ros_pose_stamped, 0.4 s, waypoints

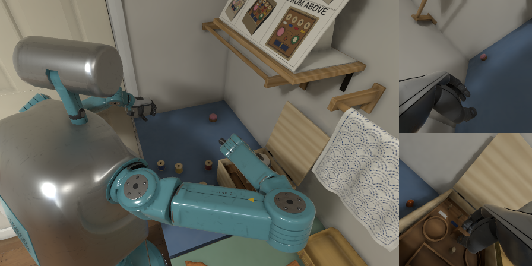R 493 -350 113, 4 -3 -100, 84 -54 5, 6, tips 15 37 123, 21 57 125, 4 59 124. L 493 221 105, 18 -2 -98, -98 6 -18, 28, tips 15 -25 124, 21 -68 125, 4 -68 125. Base. Camera -71 -524 807, 59 46 -67, 62 -78 2
right_pose: {position: {x: 0.4926, y: -0.3504, z: 0.1131}, orientation: {x: 0.878, y: 0.478, z: 0.010, w: 0.022}}
right_gripper: {position: 0.0058}
right_thumb: {thumb_x: 0.0149, thumb_y: 0.0373, thumb_z: 0.1228}
right_index: {index_x: 0.0213, index_y: 0.0574, index_z: 0.1247}
right_middle: {middle_x: 0.0038, middle_y: 0.0588, middle_z: 0.1239}
left_pose: {position: {x: 0.4929, y: 0.2209, z: 0.1046}, orientation: {x: -0.684, y: 0.724, z: -0.068, w: 0.061}}
left_gripper: {position: 0.0276}
left_thumb: {thumb_x: 0.0149, thumb_y: -0.0255, thumb_z: 0.1244}
left_index: {index_x: 0.0208, index_y: -0.0680, index_z: 0.1252}
left_middle: {middle_x: 0.0043, middle_y: -0.0681, middle_z: 0.1254}
base: {forward: 0.0000, left: 0.0000, turn_left: 0.000}

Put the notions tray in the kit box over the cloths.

right_pose: {position: {x: 0.4927, y: -0.3504, z: 0.1043}, orientation: {x: 0.878, y: 0.478, z: 0.011, w: 0.023}}
right_gripper: {position: 0.0000}
right_thumb: {thumb_x: 0.0209, thumb_y: 0.0663, thumb_z: 0.1088}
right_index: {index_x: 0.0193, index_y: 0.0320, index_z: 0.1111}
right_middle: {middle_x: 0.0044, middle_y: 0.0496, middle_z: 0.1196}
left_gripper: {position: 0.0275}
left_thumb: {thumb_x: 0.0150, thumb_y: -0.0252, thumb_z: 0.1244}
left_index: {index_x: 0.0208, index_y: -0.0681, index_z: 0.1251}
left_middle: {middle_x: 0.0043, middle_y: -0.0680, middle_z: 0.1254}
base: {forward: -0.0001, left: 0.0000, turn_left: 0.000}
